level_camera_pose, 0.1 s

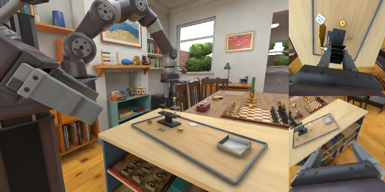R -92 49 222, 73 62 30, 36 3 -93, 94. L 138 140 763, -1 100 -1, -80 -1 -61, 38. Base. Camera 326, -1 18 98, 100 3 0
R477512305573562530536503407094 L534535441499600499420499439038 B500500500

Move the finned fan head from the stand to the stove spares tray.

R477512305573561530536503407094 L535537431499600499420499439028
